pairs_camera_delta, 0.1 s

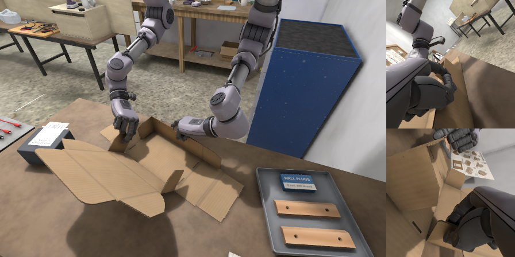R -242 38 688, -25 96 12, 77 27 -58, 0, tips 12 40 124, 21 52 124, 5 54 125, -12 41 57, -27 38 53. L -34 39 699, -37 63 68, 79 60 -13, 0, tips 32 -78 95, 26 -110 121, 5 -40 63, -11 -38 59, -27 -36 54. Base. Camera 561, 1 -73 -69

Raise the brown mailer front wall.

R: position x=+9 y=-3 z=+18 rotation rx=-5.9 ry=-1.8 rz=+4.8 thumb thumb_x=+7 thumb_y=+20 thumb_z=-8 index index_x=-1 index_y=-8 index_z=-3 middle middle_x=+0 middle_y=-10 middle_z=-5 ring ring_x=+0 ring_y=+0 ring_z=+0 little little_x=+0 little_y=+0 little_z=+0 | L: position x=-1 y=+6 z=+9 rotation rx=+0.7 ry=-0.8 rz=-0.7 thumb thumb_x=+0 thumb_y=+0 thumb_z=+0 index index_x=+0 index_y=+1 index_z=+1 middle middle_x=+0 middle_y=+0 middle_z=+9 ring ring_x=+1 ring_y=+1 ring_z=+0 little little_x=+0 little_y=+0 little_z=+0 | base forward=+0 left=+0 turn_left=+0.0
